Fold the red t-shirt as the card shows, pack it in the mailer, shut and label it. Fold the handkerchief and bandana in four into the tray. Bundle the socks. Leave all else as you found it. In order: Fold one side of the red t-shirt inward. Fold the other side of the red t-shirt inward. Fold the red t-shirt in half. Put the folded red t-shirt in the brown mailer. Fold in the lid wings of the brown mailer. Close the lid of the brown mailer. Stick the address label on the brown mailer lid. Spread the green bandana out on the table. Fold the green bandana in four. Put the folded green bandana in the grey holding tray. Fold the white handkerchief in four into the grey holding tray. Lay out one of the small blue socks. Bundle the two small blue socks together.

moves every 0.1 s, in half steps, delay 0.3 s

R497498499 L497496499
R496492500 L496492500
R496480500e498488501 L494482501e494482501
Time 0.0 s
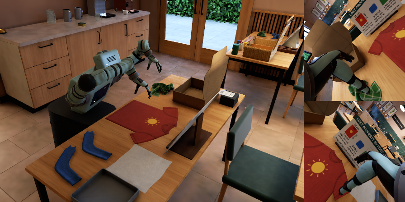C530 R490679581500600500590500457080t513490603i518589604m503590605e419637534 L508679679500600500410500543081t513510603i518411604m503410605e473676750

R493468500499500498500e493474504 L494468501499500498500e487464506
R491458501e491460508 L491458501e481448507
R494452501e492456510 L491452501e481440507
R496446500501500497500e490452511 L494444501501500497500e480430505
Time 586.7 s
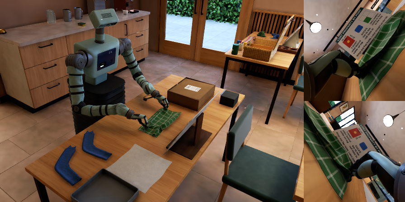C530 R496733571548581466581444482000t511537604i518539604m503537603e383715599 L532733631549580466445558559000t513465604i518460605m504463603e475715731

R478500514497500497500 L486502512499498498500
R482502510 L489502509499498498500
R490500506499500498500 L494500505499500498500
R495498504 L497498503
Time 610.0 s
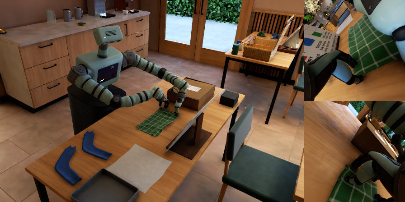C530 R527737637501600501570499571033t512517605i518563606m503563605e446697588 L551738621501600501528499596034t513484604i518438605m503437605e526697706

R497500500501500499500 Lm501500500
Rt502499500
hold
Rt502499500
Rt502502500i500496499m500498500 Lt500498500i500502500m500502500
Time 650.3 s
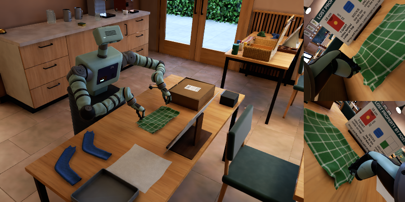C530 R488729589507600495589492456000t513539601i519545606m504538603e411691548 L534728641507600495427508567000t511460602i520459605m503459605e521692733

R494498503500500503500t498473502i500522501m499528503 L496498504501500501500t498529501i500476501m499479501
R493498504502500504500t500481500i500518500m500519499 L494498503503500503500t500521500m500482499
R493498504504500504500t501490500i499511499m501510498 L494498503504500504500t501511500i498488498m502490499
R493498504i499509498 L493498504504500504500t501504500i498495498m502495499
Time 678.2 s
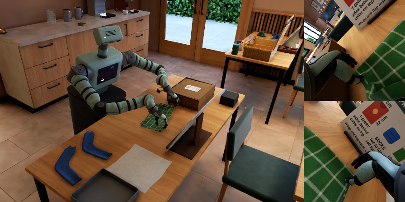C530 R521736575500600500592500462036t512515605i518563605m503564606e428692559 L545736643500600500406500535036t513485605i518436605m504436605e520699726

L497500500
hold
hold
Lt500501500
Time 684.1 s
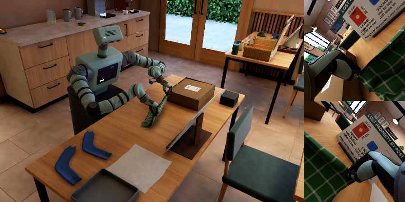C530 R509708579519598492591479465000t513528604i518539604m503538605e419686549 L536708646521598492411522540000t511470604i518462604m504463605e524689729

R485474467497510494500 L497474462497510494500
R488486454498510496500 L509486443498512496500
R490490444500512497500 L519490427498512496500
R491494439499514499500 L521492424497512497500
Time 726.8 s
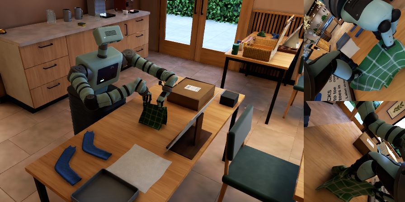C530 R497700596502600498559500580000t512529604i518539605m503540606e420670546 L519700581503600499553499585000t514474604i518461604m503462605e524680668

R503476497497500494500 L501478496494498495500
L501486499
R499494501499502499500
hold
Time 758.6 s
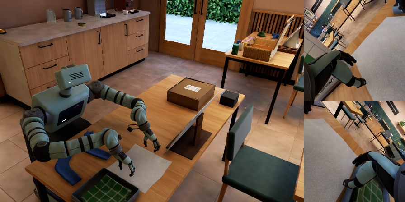C530 R473730470500600500582500443053t512506604i518572605m504573605e383688459 L504730514500600500418500557054t513494604i518427606m503427605e480709599

R500516503 L497516503
R498506501 L497506503
hold
hold
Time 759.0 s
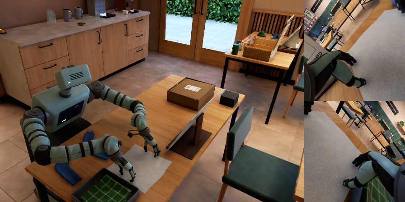C530 R474738470501600500582499443053t512506604i518572605m504573605e383691459 L504738513500600500418501557054t513494604i518427606m503427605e479713600

Rm499500500
Lt500500501
Rt501499501m499500501
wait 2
R498500501t500502500i500497500m500497500 Lt500499500i500502500m500503501
R498502501t500503500i500495500m500495500 L498502501t500497500i500504500m500505501
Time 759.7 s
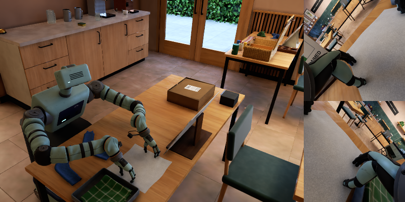C530 R474738470501600500582499443053t513507605i518572605m503572606e383692459 L504738514500600500418500557054t513493605i518427606m503427605e479713600

R498504501i500495500 Li500504500m500505500
Rt500504500i500495500m500495500 L498504501i500504500m500505500
R498506501i500495500m500495500 Lt500497500i500505500m500505500
Ri500495500m500495500 Li500505500m500505500
Rt501504500i500495500m500495500 L500506500t500497500i500505500m500505500
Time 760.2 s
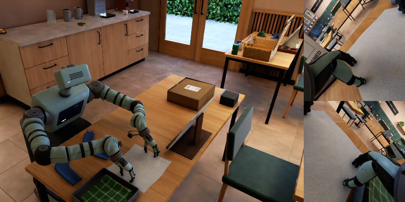C530 R474738470501600500582499443047t512507605i518567605m503568605e383692459 L504738514501600499418501557049t513493605i518431606m503431605e479713600

Rt501505500i500495500m500495500 Li500506500m500505500
Ri500495500m500495500 Lt500496500i500506500m500505500
Ri500495500m500495500 Li500506500m500505500
Rt501505500i500495500m500495500 Lt500501500i500506500m500505500
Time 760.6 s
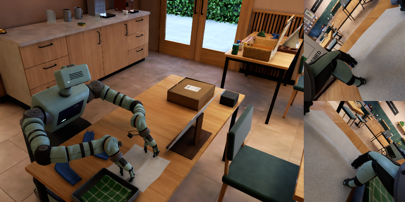C530 R474738470501600500582499443041t512508605i518561605m503563605e383692459 L504738514500600500418501557043t513492605i518437606m503437605e479713599

Rt501506500i500495500m500495500 Li500506500m500505500
Ri500495500m500495500 Li500506500m500505500
Rt501506500i500495500m500495500 Li500507500m500505500
Rt501507500i500495500m500495500 Li500507500m500505500
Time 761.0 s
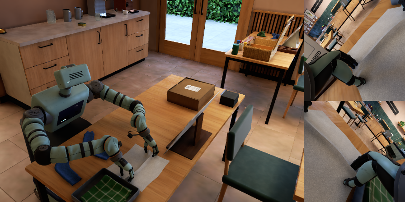C530 R474738470501600500582500443033t512510605i518554605m503556605e383692459 L504738513501600499418501557037t513493605i518443606m503444605e479713599

Rt501507500i500495500m500495500 L498504501i500507500m500505500
Rt501507500i500495500m500495500 Li500507500m500505500
Rt501508500i500495500m500495500 L498506501i500508499m500505500
Rt501508500i500495500m500495500 Li500508499m500505500
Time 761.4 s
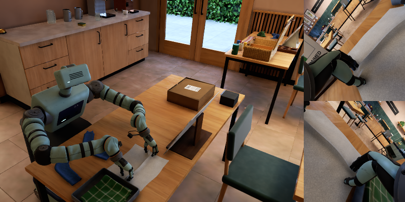C530 R474738470501600500582500443025t512512605i518549605m503551605e383692459 L504737513501600499418501557031t513493605i518449606m503449605e479713600

Rt501509500i500495500m500495500 Li500508499m500506500
Rt501509500i500494499m500495500 Li500506499m500505500
Rt501504500m500495500 L498504501m500505500
Ri500496499m500494500 Li499502499m500505500
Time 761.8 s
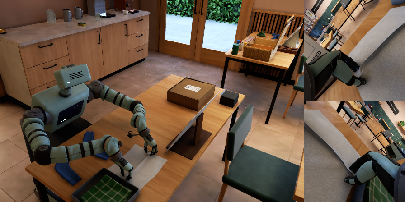C530 R474738470500600500582500443015t512516605i518543606m503545605e383692459 L504738514501600499418501557024t513493605i518458606m503455605e479713600

Rt501513497i499496498m500498498 L498506501t501481498i498507497m500504498
Rt502527492i498487494m501494496 Lt502466492i497514492m501508495
Rt504538484i497482489m501491494 Lt504456485i497519487m501510493
Rt504536483i497482488m501490494 L500504500i497515489m501509495
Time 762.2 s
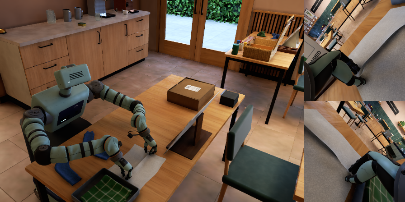C530 R474738470500600500582500443006t512519605i517537604m503539605e383692459 L504738514500600500418500557015t513491605i517465603m503462604e479713599

Lt504466486
Rt504536482i496480487m501490494 L500504500i497516489
Rt504537482 Lt504466485
Rm501490494 L500506500t504466485
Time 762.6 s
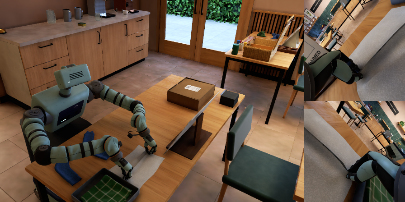C530 R474738470501600500582499443000t513525604i518536603m504537604e383692459 L504738514500600500418500557000t513479604i517467602m504467602e479713600

Ri496480487m501490494 Lt504465484
Rm501489494
hold
L500508500
Rt504538481
L500506500
hold
hold
R499504498
hold
R499506498
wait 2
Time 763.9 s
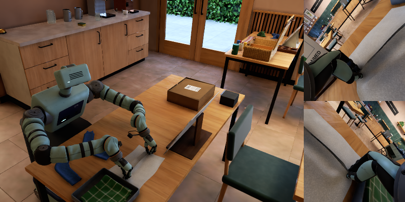C530 R474738470501600500582499443000t513525604i518537604m504537605e383692459 L504738514500600499418501557000t513478604i517466602m504467602e479713599

hold
R499504498
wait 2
R499500498 L500502500
R500494497 L502496499
R502486499 L502486499
R500476500 L500476500
R498468501 L500468500499500498500
R498468501499500498500 L500466500497500497500
R502470499 L503468500
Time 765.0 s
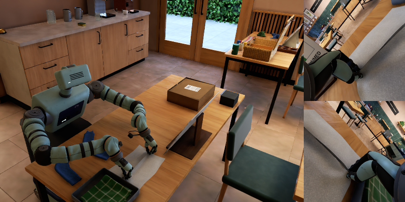C530 R474736470501600500582499443000t513525605i518537604m504536604e383690459 L504736513500600500418500557000t513478604i517466602m504467602e479711599

R504468499497500497500 L503470500500500497500
R504468499 L502470499499500496500
R503470497499500498500 L503468497
R503470497497500497500 L503468497499500498500
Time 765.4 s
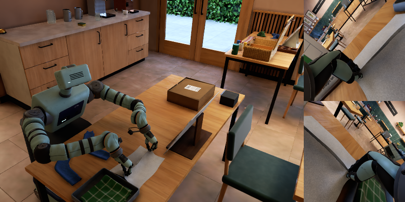C530 R475729469502600499582498443000t513526605i518538604m504536604e383687459 L505729513502600499418502557000t513478604i517466602m504467602e480708598

R505468496 L506470498497500497500
R505470496497500497500 L506470498
R506470498497500497500 L505468496497500497500
R507470496497500497500 L506470495497500497500
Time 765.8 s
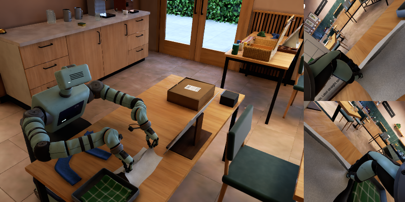C530 R476723468504600497582495443000t514526605i518538604m504536604e384684459 L506723512504600498418505557000t513478604i517466602m504467602e480705597

R509470495497500497500 L509470495497500497500
R509472495497500497500 L509472495496500495500
R510472494498500494500 L510474494496500495500
R512472492496500493500 L512472492498500494500
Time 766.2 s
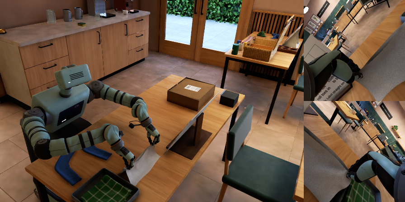C530 R478716467506600495582493443000t514526605i518538604m504536604e385682460 L508717510506600496418507557000t513478604i517466602m504467602e480701595

R512474489496500495500 L511472491498500494500
R514478488496500495500 L515478490496500495500
R518482490 L516482488
R518486490 L516488488499500498500
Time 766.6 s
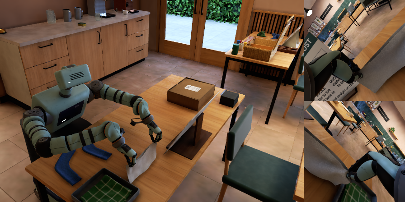C530 R481711465510599493582488444000t514526605i518538604m504536604e386680461 L511711508510599494418512556000t513478604i517466602m504467602e480699593

R515490490 L516490491
R512494492 L512492492
R509496495 L508496493
R503496497 L503496497
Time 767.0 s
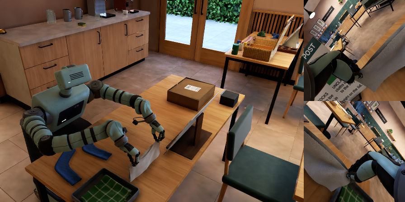C530 R485708462511599492582487444000t514526605i518538604m504536604e389680463 L516708506511599492418514556000t513477604i517466602m504467602e479696590

hold
hold
hold
R497498500
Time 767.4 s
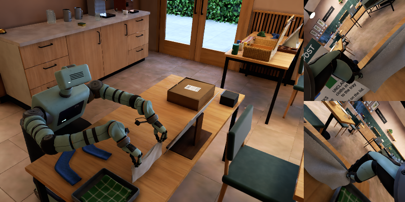C530 R487707461511599492582486444000t514526605i518538604m504536604e390680464 L518707504511599492419514556000t513477604i517466602m504467602e478695589

hold
L498498504
hold
hold
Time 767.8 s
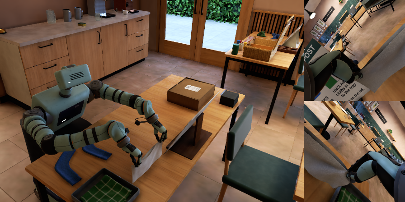C530 R487707461511599492582486444000t514526605i518538604m504536604e390680464 L518707504512599492419514556000t513477604i517466602m504467602e478695589

hold
hold
hold
hold
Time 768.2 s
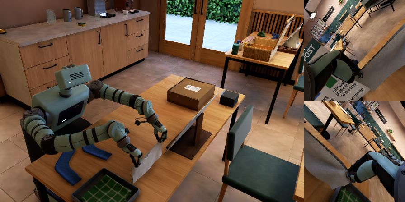C530 R487707461511599492582486444000t514526605i518538604m504536604e390680464 L518707504512599492419514556000t513477604i517466603m504467602e478696589

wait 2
R497500505 L497502505
R495506507 L495506507
R492510509 L494510508
R489512512 L491512511
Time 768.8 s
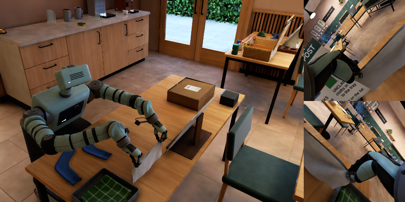C530 R487707461511599492582486444000t514526605i518538604m504536604e390680464 L518708504512599492419514556000t513477604i517466603m504467602e479696589

R486514515 L485512513
R483514517 L485514516
R485514519 L485514519
R485512519 L483512520
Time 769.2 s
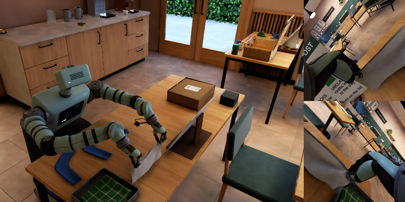C530 R486711463511599492582486444000t514526605i518538604m504536604e388682463 L516711506512599492419514556000t513477604i517466603m504467602e479699592

R482512519e493502495 L482512519
R480512517 L480512517
R482510519 L480512517
R480512517 L480512517
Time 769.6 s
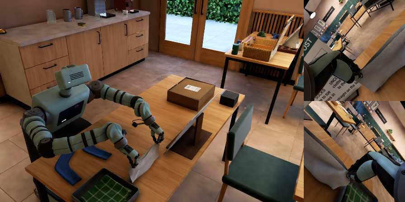C530 R482714467511599492582486444000t514526605i518538604m504536604e386682461 L513714510512599492419515556000t513477604i517466603m504467602e480702596

R480514517 L482512519m501507496
R480514517 L480512517
R480512517 L479512516
R479510516 L480512517
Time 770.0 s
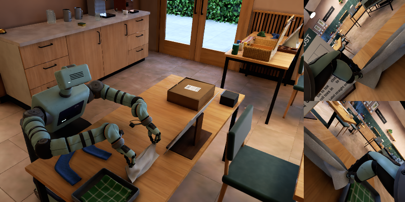C530 R479718470512599492582486444000t514526605i518538604m504536604e384683459 L509718513512599492419514556000t513477604i517466603m504467602e481705601

R479512516 L480512517
R479512516 L481512514
R481512514 L481514514
R482512516 L479512516
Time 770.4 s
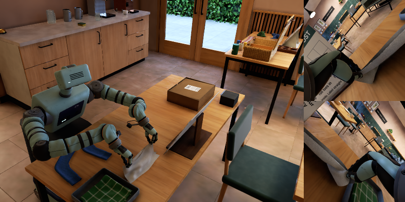C530 R474721473512599492582486444000t514526604i518538604m504536604e382685458 L505721517512599492419514556000t513477604i517465603m504467603e481708604

R479512516 L479512516
R479512516 L479512516
R479512516 L479512516e501504513
R479512516 L481512514
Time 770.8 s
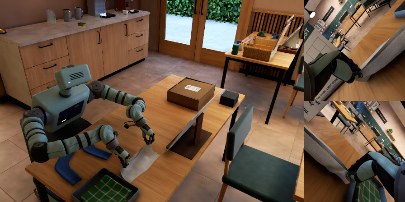C530 R470725477512599492582486444000t514526604i518538604m504536604e380686457 L501725520512599492419514556000t513477604i517465603m504467603e481711608

R481512514 L481512514
R479512513 L479512516
R478512514 L478512514
R479512516 L478512514
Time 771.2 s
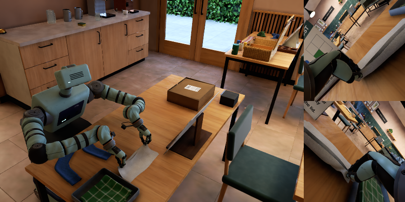C530 R466728480512599492582486444000t514526604i518538604m504536604e378687456 L497728523512599492419514556000t513477604i517465603m504467603e481712611

R479512516 L478510514
R478510514 L479510516
R478508514 L479508516
R478508517 L478506514
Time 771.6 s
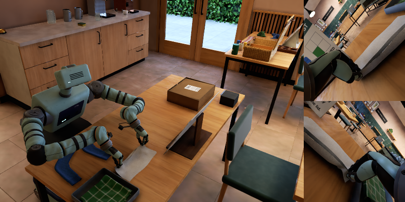C530 R462732483511599492582486444000t514526604i518538604m504536604e376688455 L492732526512599492419514556000t513477604i517465603m504467603e481714614

R479508516 L478506514
R482506513 L481506514
R485502510 L485504510
R488500508 L488500508
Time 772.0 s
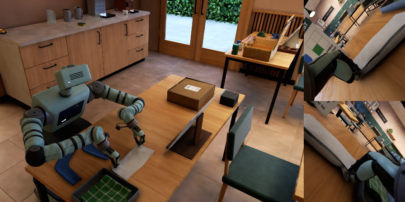C530 R457734486512599492582486444000t514526604i518538604m504536604e375689454 L488734529512599492419514556000t513477604i517465603m504467603e481716616

L493498504
hold
hold
hold
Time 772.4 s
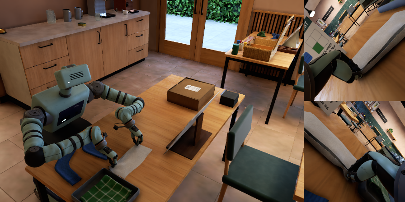C530 R454736488511599492582486444000t514526604i518538604m504536604e374690454 L485735531512599492419514556000t513477604i517465603m504467603e480716617

hold
Rt500522492i498491495m500502499
Rt495491500i499508502m500509501
Rm500509501
Rt496491500i499508502m500509500
Rt498496500i499508501m500509500
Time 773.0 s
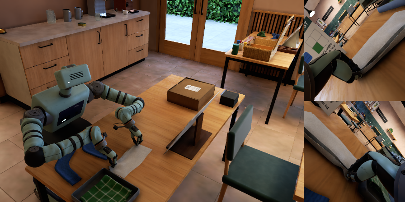C530 R454735488511599492582486444001t513527604i519539604m504541605e374690454 L485736531512599492419514556000t513477604i517465603m504467603e480716617

Ri500508501m500509500
Ri500508501m500511501
Ri500508500m500508500
Ri500508500
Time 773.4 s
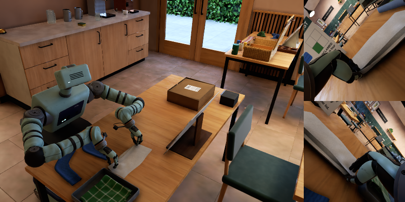C530 R454735488511599492582486444020t509518604i517550606m504552605e374690454 L485736531512599492419514556000t513477604i517465603m504467603e480716617

Ri500508499
Ri500509499
Ri501508499
Lt500484495i499506496m500495500
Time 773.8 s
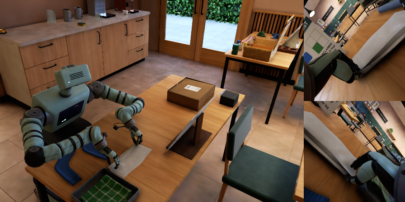C530 R454735488511599492582486444028t508518604i517559606m504559605e374690454 L485736531512599492419514556000t513477604i517465603m504467603e480716617

Lt496506501i499492502m500491501
Ri500501500 Lm500491501
Li500492502m500491501
Lt499503500i500492501m500491500
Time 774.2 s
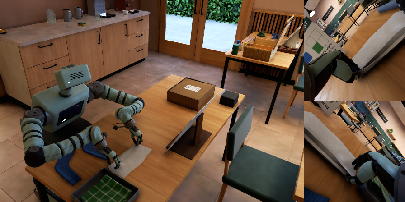C530 R454735488511599492582486444032t508518604i518567605m504560605e374690454 L485736531512599492419514556001t513476604i517463603m504462603e480716617

Li500492501m500490501
Li500492500m500489501
Li501492500m500489501
Li501491500
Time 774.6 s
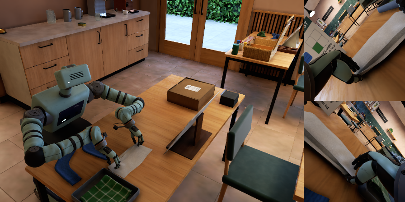C530 R454735488511599492582486444032t508518604i518567605m504560605e374690454 L485736531512599492419514556017t510482605i517453605m504451604e480716617

Li501488501
Li500487501
Li500491500
hold
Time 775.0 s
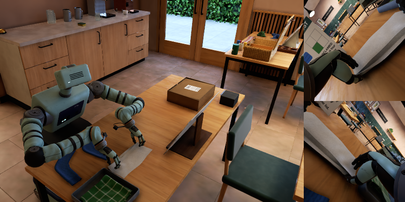C530 R454735488511599492582486444032t508518604i518567605m504560605e374690454 L485736531512599492419514556028t510482604i518442605m504440605e480716617

R497496503
R495494504 L495494504500498500500i500499500
R493490504 L491490505
R490486506 L490484506
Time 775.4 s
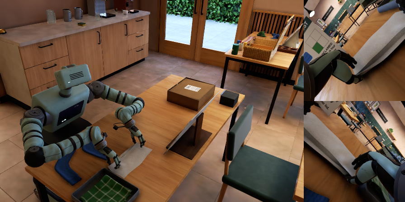C530 R454735488511599492582486444032t508518604i518567605m504560605e374689454 L485736531512599492418514556033t510482604i518433605m504440605e480716617

R488482508 L488480508
R488478508 L488476508
R487474509502502499500 L488474508
R488472508e498480501 L488474508
